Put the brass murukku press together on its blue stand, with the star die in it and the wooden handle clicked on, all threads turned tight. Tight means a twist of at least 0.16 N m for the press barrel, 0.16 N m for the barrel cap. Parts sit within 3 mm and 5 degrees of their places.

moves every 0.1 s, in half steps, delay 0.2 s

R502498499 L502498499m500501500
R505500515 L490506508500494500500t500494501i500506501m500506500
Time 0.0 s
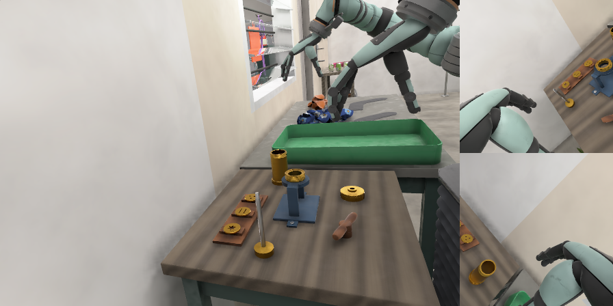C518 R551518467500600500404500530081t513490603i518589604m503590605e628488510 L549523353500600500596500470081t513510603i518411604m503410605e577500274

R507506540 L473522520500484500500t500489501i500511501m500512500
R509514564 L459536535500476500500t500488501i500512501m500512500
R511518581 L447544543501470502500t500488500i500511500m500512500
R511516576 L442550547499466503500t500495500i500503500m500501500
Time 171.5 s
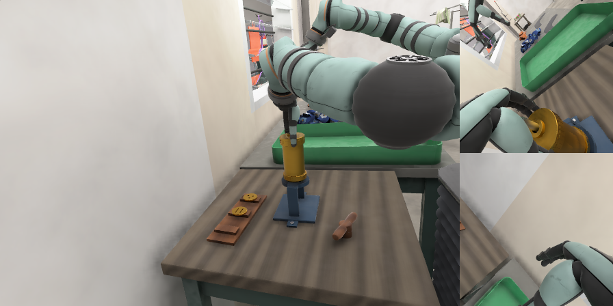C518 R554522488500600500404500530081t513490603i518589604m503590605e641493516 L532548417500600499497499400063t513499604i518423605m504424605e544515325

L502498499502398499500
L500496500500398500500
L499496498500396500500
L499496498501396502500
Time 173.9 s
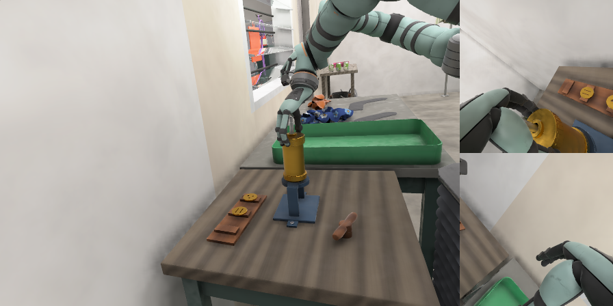C518 R554522488500600500404500530081t513490603i518589604m503590605e641493516 L531548417500600500568501574053t513494604i518428605m504428606e566475369

L501498497502592499500t502470494i499520497m500511498
L501498497501596497500
L501498497500598500500
L501498497500598500500
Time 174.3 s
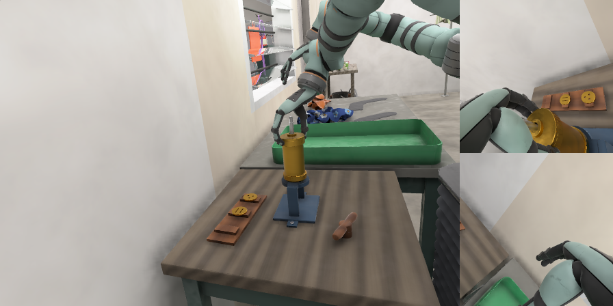C518 R554522488500600500404500530081t513490603i518589604m503590605e641493516 L531548417500600500597500526051t513492605i518429605m503429605e560475356

L501498497500598500500
L501498497502598499500
L501498497502598499500
L501498497500598500500
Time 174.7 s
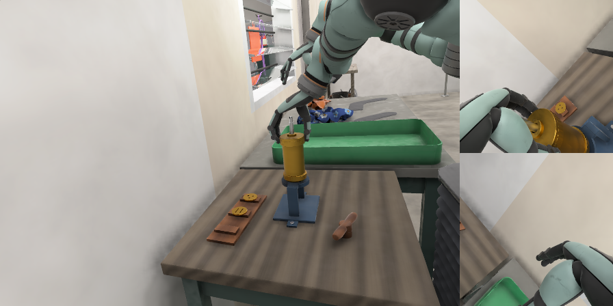C518 R554522488500600500404500530081t513490603i518589604m503590605e641493516 L532548417500600499589500454051t513492605i517429605m503429605e551485336

L501498497500598500500
L502498499501598497500t499470493
L502498499501598497500
L504498499502600499500t494470493
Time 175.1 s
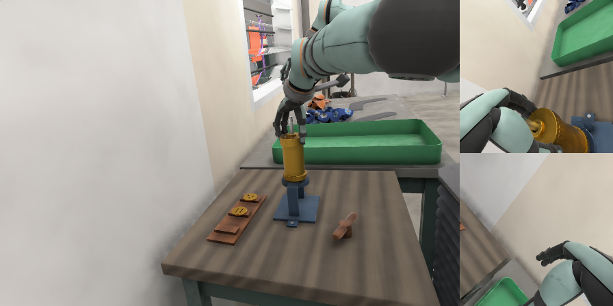C518 R554522488500600500404500530081t513490603i518589604m503590605e641493516 L531548417500600499535499406050t517492605i516429605m502430605e547497323

L501498497500600500500t489471493m502509498
L499498496500600500500t483472493i502519497
L495498497502586499500t480474494m502510498
L489498499500556500500t488477495m501508499
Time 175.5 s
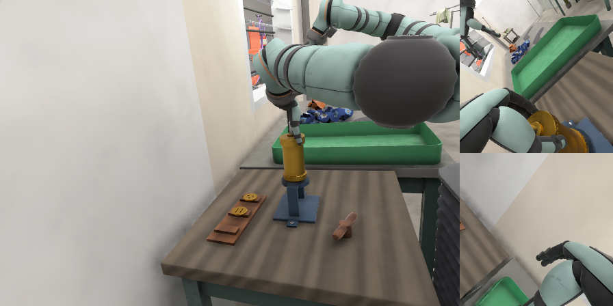C518 R555522488500600500405500530081t513490603i518589604m503590605e641493516 L533548417500600500463500407043t528487604i516432605m502431605e544510326

L488498502499532503500
L487498505499520503500t487476493i499520496m501514498
Lm501515497
hold
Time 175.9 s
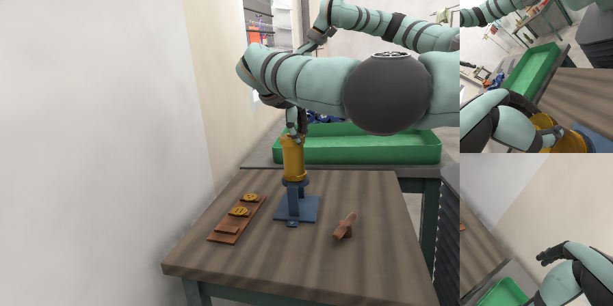C518 R555522488500600500404500530081t513490603i518589604m503590605e641493516 L533548416500600501432501426033t533479602i518435605m503431605e544514335

hold
L488498502496502501500
hold
hold
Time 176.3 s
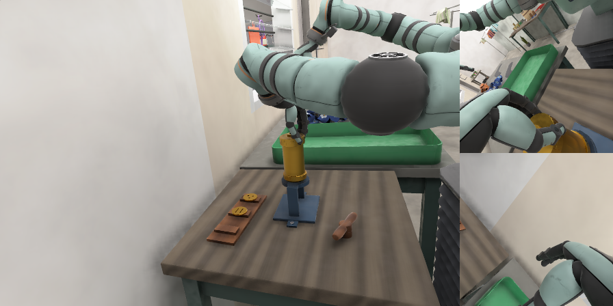C518 R555522488500600500404500530081t513490603i518589604m503590605e641493516 L533548417500600501430501428031t535478602i518436605m503433605e544514336

Lt484481495i499517496m500511497
Lt482495501i499505500m500503500
Lt479513503i499492500m500494500
Lt479520503i500488500m501490500
Lt476522501i500488499m501491499
Lt480516498i500491499m500493499
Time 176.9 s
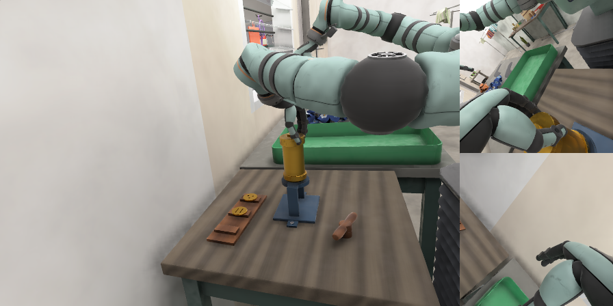C518 R554522488500600500404500530081t513490603i518589604m503590605e641493516 L533548416500600501430501429041t533484603i518431606m503429605e544514337

Lt490507499i500497500m500498500
Lt499500500i499500500
Lt503496501m500502501
Li500502500m500501500
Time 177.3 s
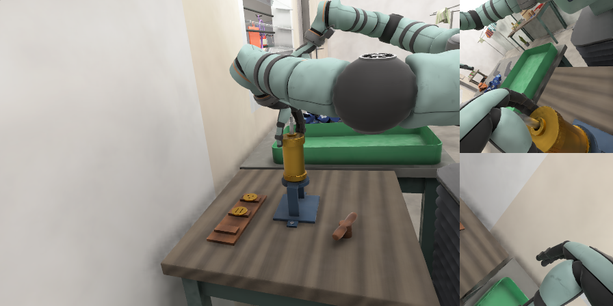C518 R554523488500600500404500530081t513490603i518589604m503590605e641493516 L531548418500600500430500429069t509503604i518421605m504422605e544514337

hold
hold
hold
hold
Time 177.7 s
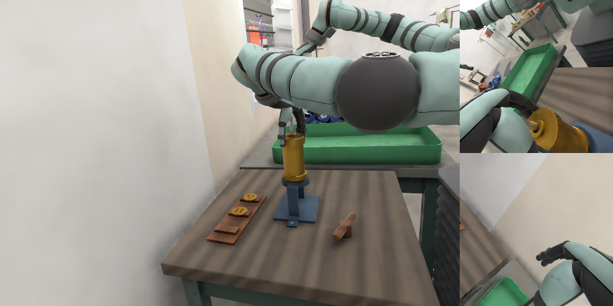C518 R554522488500600500404500530081t513490603i518589604m503590605e641493516 L532548417500600500430500429063t512499604i518423605m504423605e544513337

hold
L503496495
hold
hold
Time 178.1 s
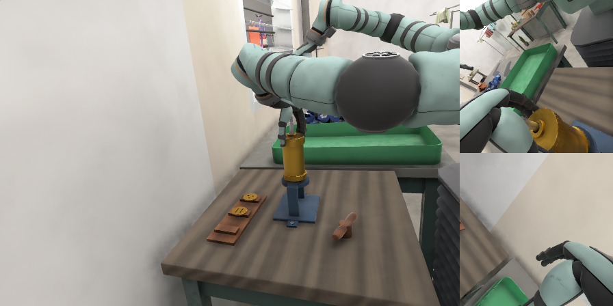C518 R554522488500600500404500530081t513490603i518589604m503590605e641493516 L532548417500600500430500429063t513499604i518423605m504423605e544513337

L503498497
hold
Lt500497500i500504500m500503500
Lt500495500i500506500m500505500
Lt500495500m500505500
Lt500495500i500506500m500505500
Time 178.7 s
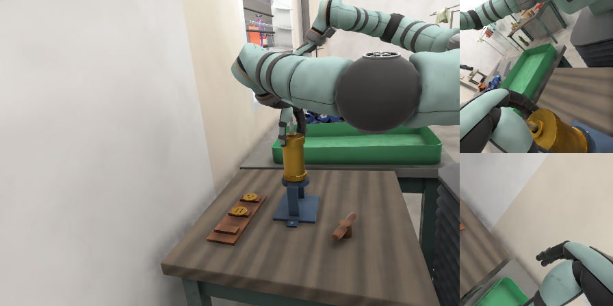C518 R554522488500600500404500530081t513490603i518589604m503590605e641493516 L532548417500600500430500429061t513497604i518425605m504424605e544513337

Lt501500500i500501500m500505500
Lm500500501
Lt501484499i499510499m500504499
Lt502468494i499520497m500509498
L501496497500502500500t503458489i499527495m500514497
L501496497502514499500
L503496497502526499500t503458488i500529494m501516497
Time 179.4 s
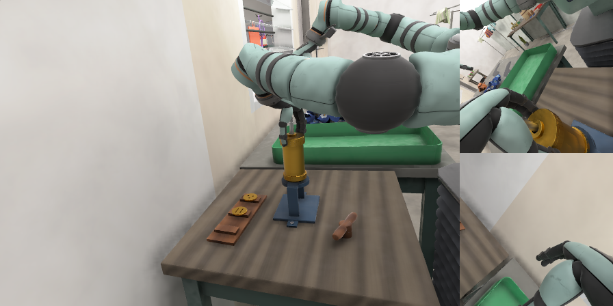C518 R554522488500600500404500530081t513490603i518589604m503590605e641493516 L532548417500600500430500429052t513493604i518429605m503429605e544513337

L503496497500530500500t502459487e502514537
L504496499500530500500t500459487
L503496497500528500500
L504496494500524500500t494459487e504508530
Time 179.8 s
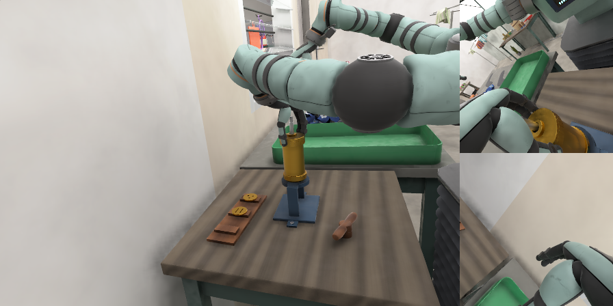C518 R554523488500600500404500530081t513490603i518589604m503590605e641493516 L532548417500600500420500440049t518492605i518430605m502430605e544515341

L504498494500516500500
L503498495500510500500t491459487i499528493
Le503508514
Lt489459486
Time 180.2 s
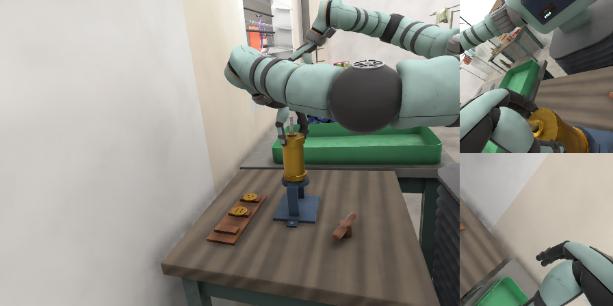C518 R554523488500600500404500530081t513490603i518589604m503590605e641493516 L532548417501600500412501453048t521491604i518430605m502431605e544516346

hold
Lt488459486
hold
Lt487459486m503514496
hold
Lt486459486
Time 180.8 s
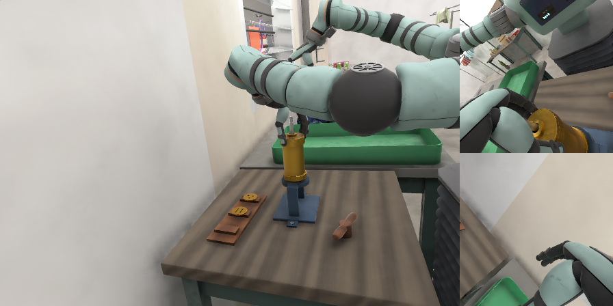C518 R554522488500600500404500530081t513490603i518589604m503590605e641493516 L532548417501600500412501453048t520491605i516430605m502431605e545517347

hold
L501498497t485459485
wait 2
Le503512514
Le505534521
Le508548529
Le509548533
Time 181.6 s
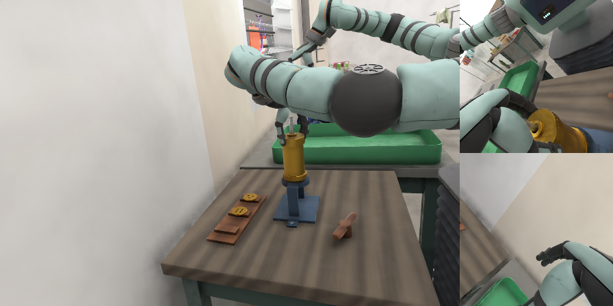C518 R554522488500600500404500530081t513490603i518589604m503590605e641493516 L532548417501600500412500453049t517491604i516430605m502430605e545518347

Le512542536
Le515538537
Le515530537
R502498487500502500500t500504501i500496501m500496500 Lt492473494i502518497m502510498e513520532
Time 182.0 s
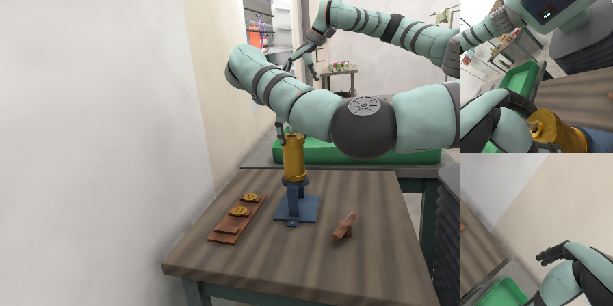C518 R554522488500600500404500530081t513490603i518589604m503590605e641493516 L532548417501600500412501453049t517491604i516430605m502430605e546529351

R500502458500504500500t500510501i500490501m500490500 Lt498496500i500503500m501502500
R496508427500508500500t500511501i500488501m500488500 Lt500501500i500499500m500499500
R496512406500512500500t500513500i500488500m500488500 Lt499501500i499499500m500498500
R497512398500512500500t500507500i500496500m500496500 L503488497t498501500i500498500m500498500
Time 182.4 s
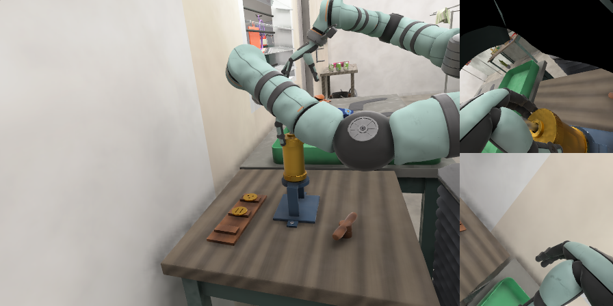C518 R554523484500600500405500531079t513493604i518585605m503586605e639493515 L532548417501600500412501453050t518492604i517429605m502430605e548534356

R498512395500512500500t500514500i500492500m500495500 L503466497t498502500i500498500m500497500
R498512395500512500500t500502500i500498500 L502442493501500502500t497508499i500493500m500493500
R498512395500512500500t500502500i500497500m500495500 L499422485501494502500t497511499i501488500m501489500e486426477
R497512398500512500500t500510499i500494500m500496500 L495420472500482500500t497508500i501492500m501492500e483428457
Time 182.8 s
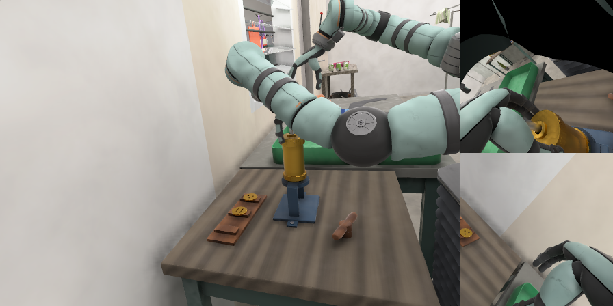C518 R553526463500600500408500540056t513506605i518574606m503576605e625489509 L532545417501600500411501455055t518495604i516427605m502427605e548531356

R498512395498512501500t500499500i500499500 L484438442502464499500t497503500i501498500m501497500e483460425
R497514393498512501500m500499500 L477460419502450499500e486496403
R497514391500512500500 L473476408500442500500t499498500e494514396
R496514396500512500500t500497500 L475488407499440498500
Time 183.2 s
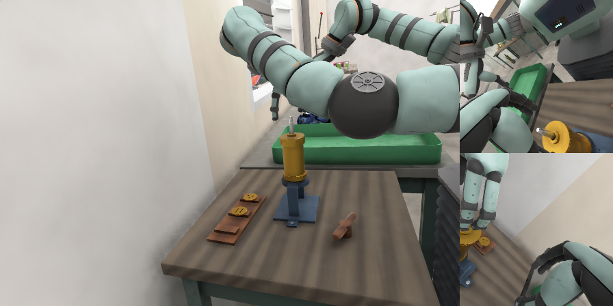C518 R552530441500600500412500548043t513513604i518568606m504571605e609483495 L530530410500600500418500442074t514504604i517417605m503418605e544519345

R497512398499512503500 L475490409499440498500
R499514397499514503500 L475492409500440500500e515522408
R499514397498512501500 L474490410500440500500e522520414
R499514397498512501500 L474490412500440500500e527510417
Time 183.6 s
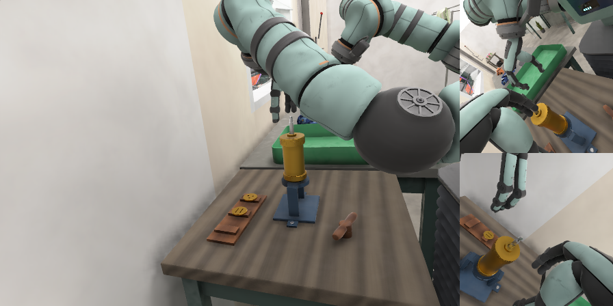C518 R551534418500600501417500556050t513508605i518570606m504571605e596476473 L523527390500600500452500412071t513502604i517419605m503419605e545522321

R498518399498512501500 L475490413500440500500e532502419
R499530410500510500500 L474490412500440500500e536498425
R500554430500508500500 L476490411499442498500
R502578455498506501500 L477490413497442499500
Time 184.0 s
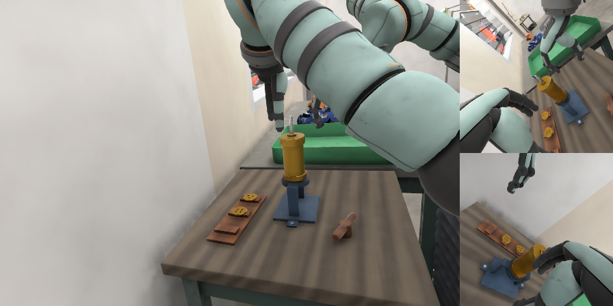C518 R550538395500600500423500564050t513508605i518570606m504571605e590475448 L517525370500600501497501400071t513502604i517419605m503419605e551524302

R502594480e467574477 L475490415498440501500
R501600497e463590498 L476490422498444501500e523494467
R501602504e468586500 L481492437500456500500e530490464
R501594504 L489492455501470502500
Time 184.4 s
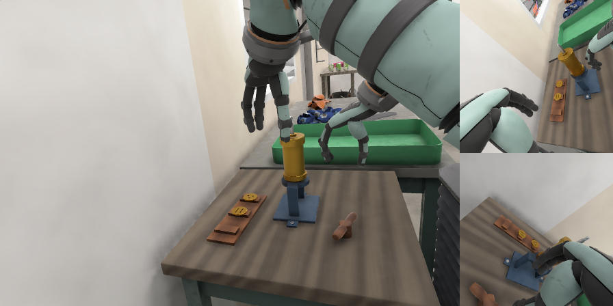C518 R550554383501600501427500568050t513508605i518570606m504571605e586485435 L511524350500600501541500409071t513502604i517419605m503419605e560522286

R504576501 L499494477498484501500
R504550501
R503522501 L503496501
Re501502496
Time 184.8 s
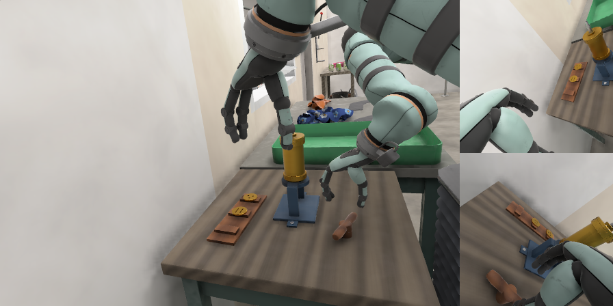C518 R549575383501600501426500568050t513508605i518570606m504571605e581500433 L508523340500600500562500422071t513502604i517419605m503419605e566519280

hold
R503496501
hold
hold
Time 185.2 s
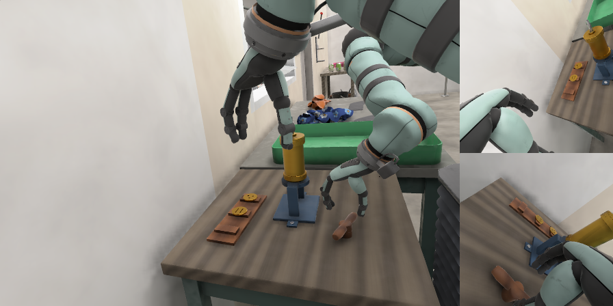C518 R549579383500600500426500568050t513508605i518570606m504571605e581501432 L508523339500600500562500422071t513502604i517419605m503419605e566519280

R503496503 L502496506
R504496505 L503496508
hold
hold
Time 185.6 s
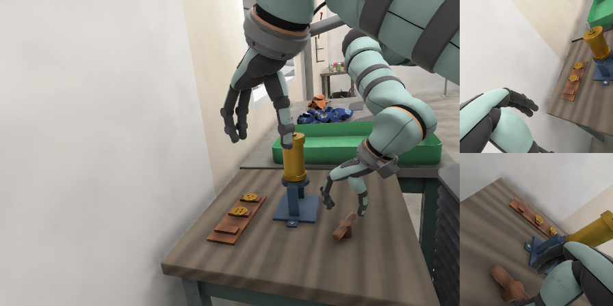C518 R549579384500600500426500568050t513508605i518570606m504571605e581501433 L508523340500600500562500422071t513502604i517419605m503419605e566519280

R503498501
hold
R503504501
R503520501
R503532501
R501532502
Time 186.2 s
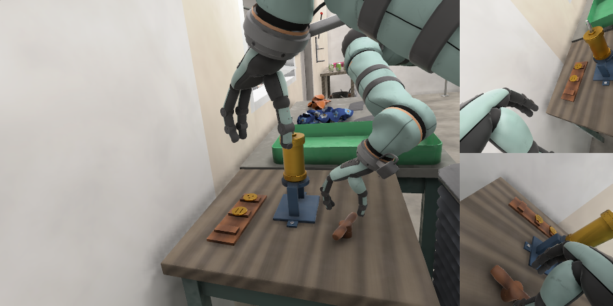C518 R549579384501600500426500568050t513508605i518570606m504571605e581502433 L508523340500600500562500422071t513502604i517419605m503419605e566519280

R501528502
R503520501
R504512501
R503504501
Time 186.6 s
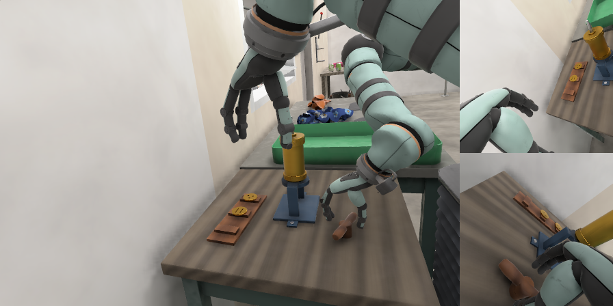C518 R549587384501600500426500568050t513508605i518570606m504571605e580507432 L508523340500600500562500422071t513502604i517419605m503419605e566519280

hold
hold
Rt500501500i500499500m500498500
Rt500505500i500496500m500495500
hold
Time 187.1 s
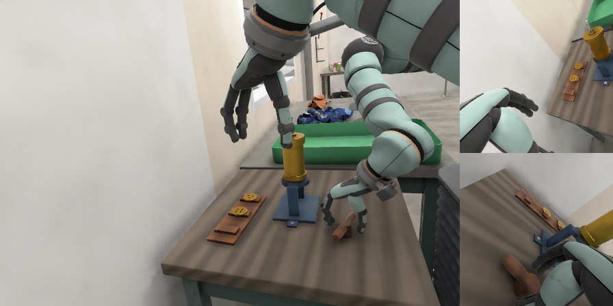C518 R549589384501600500426500568050t513508605i518570606m504571605e580508431 L508523340500600500562500422071t513502604i517419605m503419605e566519280

R503496501i500496500m500495500
Rt500504500i500495500m500495500
Rt500504500i500495500m500495500
Rt500504500i500494500m500495500
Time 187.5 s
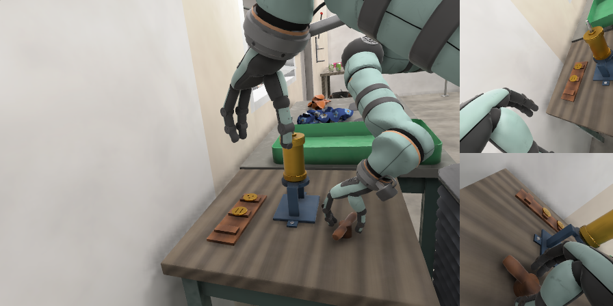C518 R549589384501600500426500568041t513512605i518566606m504565605e580508432 L508523340500600500562500422071t513502604i517419605m503419605e566519280

Rt500504500i500494500m500495500
Rt500504500i500494500m500495500
Rt500505500i500494500m500495500
Rt500505500i500494500m500495500
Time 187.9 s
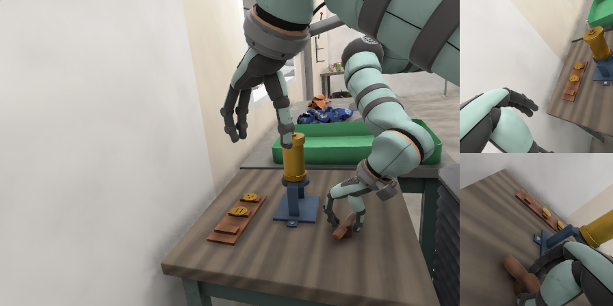C518 R549589384500600500426500568030t513517605i518559606m504559605e580508432 L508523340500600500562500422071t513502604i517419605m503419605e566519280

Rt500505500i500494500m500495500
Rt500505500i500493500m500495500
Rt500500499i500499500m500494500
Rt500507498i500495498m500499499
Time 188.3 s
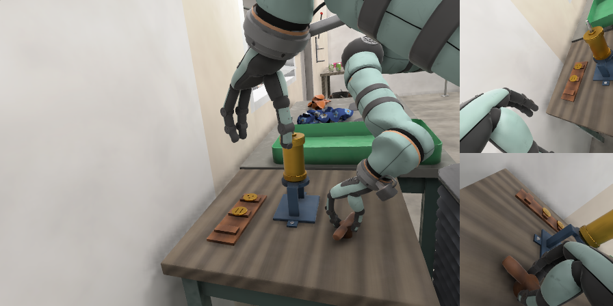C518 R549589384500600500426500568021t513520605i518554606m504554606e580508432 L508523340500600500562500422071t513502604i517419605m503419605e566519280

Rt501514496i499492497m500498498
R503496501t501518496i499490497m500498498
R503480501m500496498
R503460501i500490496m500495498
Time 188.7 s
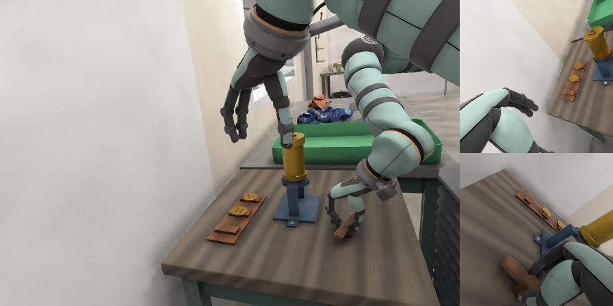C518 R549589384501600500426500568019t513521604i518552606m503553605e580508432 L508523340500600500562500422071t513502604i517419605m503419605e566519280

R503436501i500489496
R503416501
R503402501t502517495i499489496e511444515
R503398501m501494498e514444516
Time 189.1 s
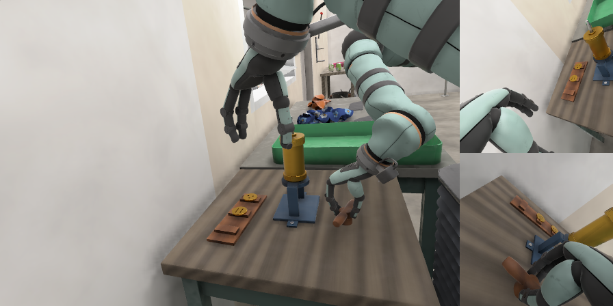C518 R549579384500600500426500568018t512522605i518552606m503553605e580502433 L508523340500600500562500422071t513502604i517419605m503419605e566519280

R503398501e518442511 Le497506503
R503398501e520446508
R503396501
R503396501501500502500
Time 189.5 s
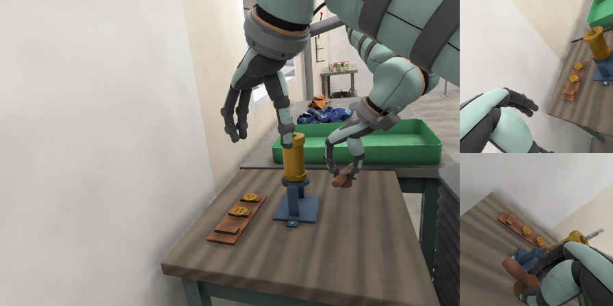C518 R549557384500600500426500568018t513522605i518552605m504553605e584489436 L508523340500600500562500422071t513502604i517419605m503419605e566519280

R500396506
R496400512500496500500e520464516
R484416535500490500500e508482542
R470436561500484500500
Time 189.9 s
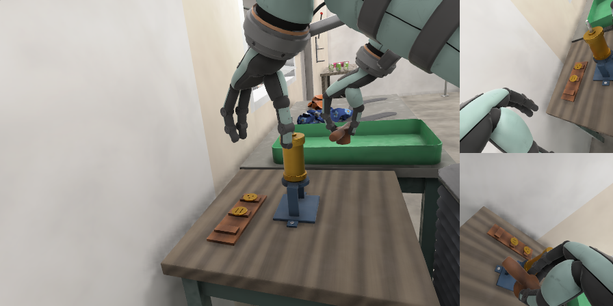C518 R549534385500600500426500567018t513522605i518552605m504553605e590476437 L508523340500600500562500422071t513502604i517419605m503419605e565519280

R461456579500478500500
R456472587500474500500
R454480588500474500500
R455482585501476502500
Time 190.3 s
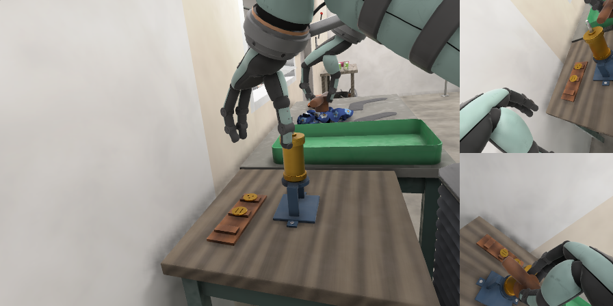C518 R542522398500600500417500556018t513522605i518552605m504553605e591474451 L508523340500600500562500422071t513502604i517419605m503419605e565519280

R465490571501480502500e495550567
R477500550500484500500
R488502527
R499498509501498502500
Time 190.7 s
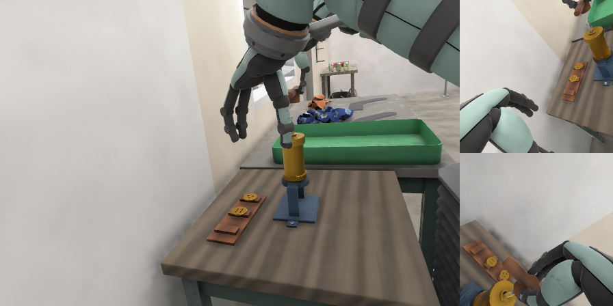C518 R532520415500600500409500541018t513522605i518552605m504553605e591483469 L508523340500600500562500422071t513502604i517419605m503419605e566519280

hold
hold
hold
hold
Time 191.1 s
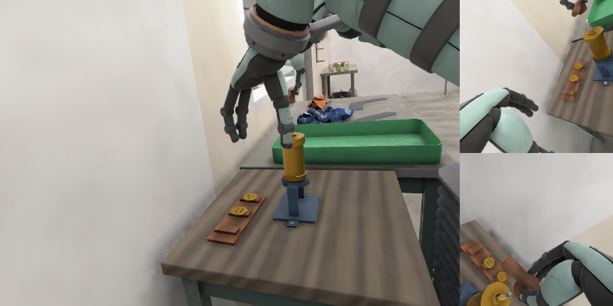C518 R531520417499600500408500539018t513522605i518552605m504553605e591485473 L508523340500600500562500422071t513502604i517419605m503419605e566519280

hold
R504498501
hold
Rt503517495
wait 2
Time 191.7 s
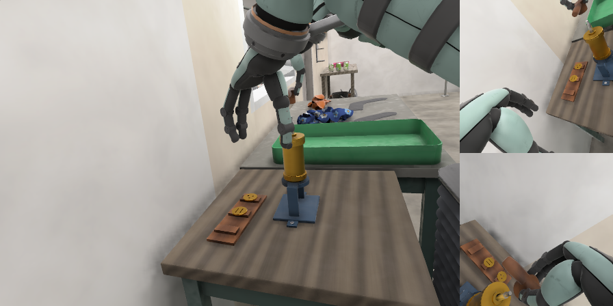C518 R531520417499600500408500539018t513522605i518552605m504553605e591485473 L508523340500600500562500422071t513502604i517419605m503419605e566519280

R503512501
R503528501
R503530501
R503522501
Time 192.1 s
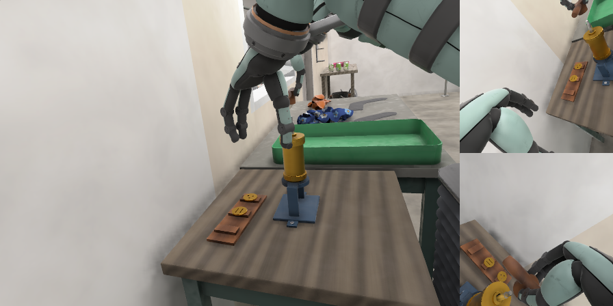C518 R531522417499600500408499539018t514522605i518552605m504553605e590486473 L508523340500600500562500422071t513502604i517419605m503419605e566519280

R504514501
R504508501
R503506501
R503506501
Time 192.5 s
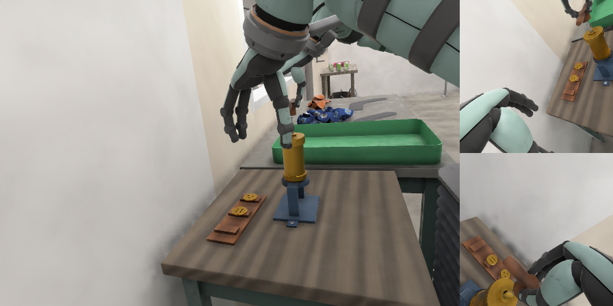C518 R531528417499600500408500539018t514522605i518552605m504553605e589489474 L508523340500600500562500422071t513502604i517419605m503419605e566519280

hold
hold
hold
R503504501t503527490i499482493m500491496
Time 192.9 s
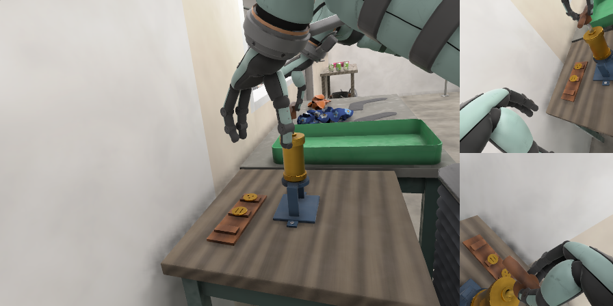C518 R531529417499600500408499539018t514522605i518552605m504553605e589490474 L508523340500600500562500422071t513502604i517419605m503419605e566519280

R503512501t504537482i498475488m500487494
R503516501t504538481
R503516501t505538480i497474487m500486493
R504518501
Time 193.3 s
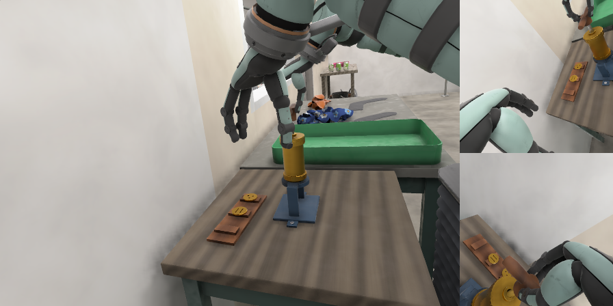C518 R531531417500600500408500539017t514523604i519552605m504552605e589491474 L508523340500600500562500422071t513502604i517419605m503419605e566519280

R503520501
R501522502
R501524504
R501524504
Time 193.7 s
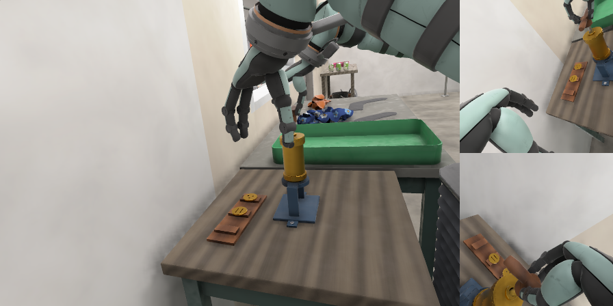C518 R531532417498600500408499539016t513524604i519552605m501553605e589491474 L508523340500600500562500422071t513502604i517419605m503419605e566519280

hold
hold
R501506504t505536481m503486495
R501492504
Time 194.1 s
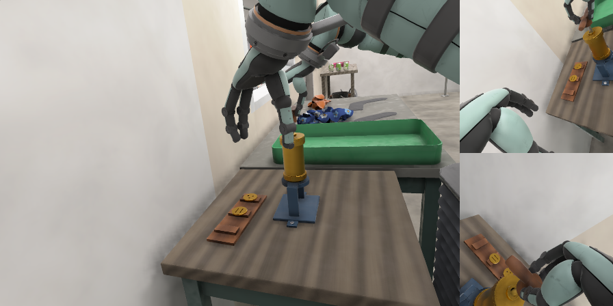C518 R531533416498600500408499539015t513524604i520551605m501553604e588492474 L508523340500600500562500422071t513502604i517419605m503419605e565519281

R501480504
R505468503
R507458502
R507460502
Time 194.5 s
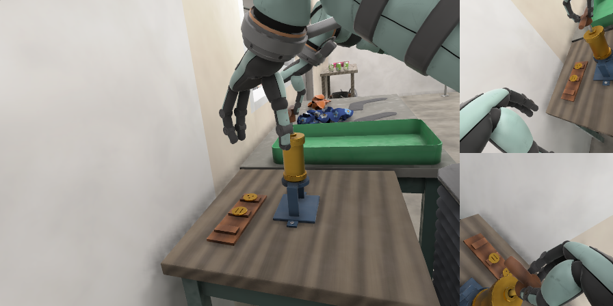C518 R531531417500600500408500539015t513524604i520551605m503553605e589491474 L507523340500600500562500422071t513502604i517419605m503419605e565519281

R504476501
R503488501
hold
R503496501
